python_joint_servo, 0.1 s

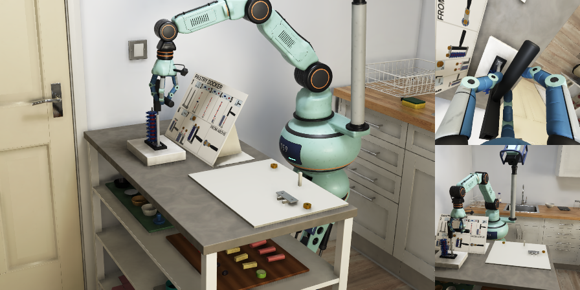R joints 9 33 69 1 70 -7, 595 -98 1111, 5 -1 -100, 100 -3 5, 38, tips 0 -17 146, 30 17 146, -25 15 147. Torso joints 308. Base. Camera 1498 1942 1717, -46 -82 -33, -88 48 1
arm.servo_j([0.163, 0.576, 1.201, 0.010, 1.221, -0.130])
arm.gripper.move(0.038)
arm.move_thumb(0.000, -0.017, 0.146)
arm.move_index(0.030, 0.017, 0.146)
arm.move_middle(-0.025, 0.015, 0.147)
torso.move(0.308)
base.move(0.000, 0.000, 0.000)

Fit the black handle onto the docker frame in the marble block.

arm.servo_j([0.162, 0.576, 1.215, 0.009, 1.207, -0.129])
arm.gripper.move(0.023)
arm.move_thumb(0.000, -0.001, 0.139)
arm.move_index(0.027, 0.008, 0.144)
arm.move_middle(-0.020, 0.003, 0.143)
